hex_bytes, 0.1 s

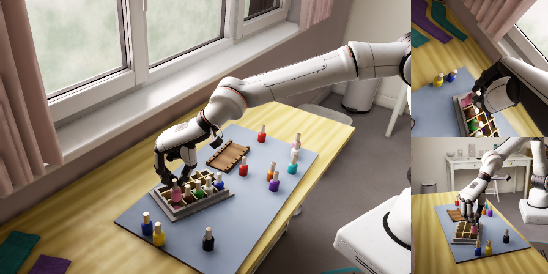R -58 654 791, 1 100 0, -98 1 19, 3, tips 21 54 176, 34 81 178, 9 75 177, -15 61 79, -31 59 72. Camera 782, 2 54 84, 100 -3 0

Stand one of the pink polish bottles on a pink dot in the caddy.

7FB80280D800800800FFF80080080080080080080C80E807800800800800800800
